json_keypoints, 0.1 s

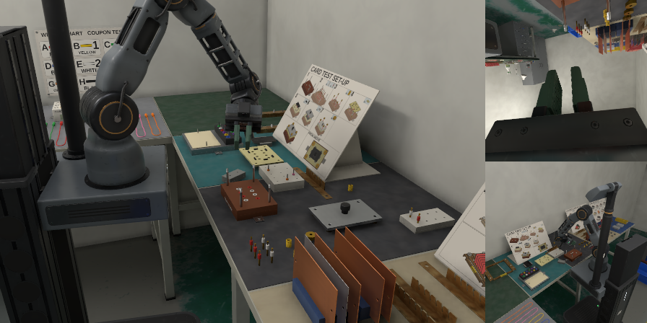R 378 -4 172, -19 -80 -56, 98 -20 -5, 16. Base. Camera 205 -999 557, 16 90 -40, 98 -17 -1
{"arm": {"points": [400.9, 92.3, 239.1, 359.8, -0.5, 172.6, 395.4, -7.7, 170.6]}, "base": [0.0, 0.0, 0.000]}

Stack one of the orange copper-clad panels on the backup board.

{"arm": {"points": [416.5, 67.2, 243.2, 367.5, -17.8, 171.8, 401.7, -30.3, 172.4]}}
